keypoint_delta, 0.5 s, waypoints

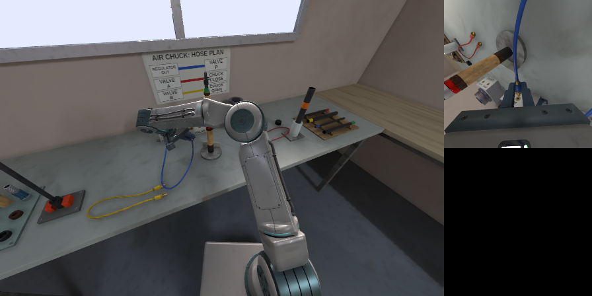R -149 448 553, 50 72 48, -78 62 -13, 14. Base. Camera 540, 0 68 73, 100 0 0

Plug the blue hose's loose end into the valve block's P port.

R497540554478491529504479526 B500500500
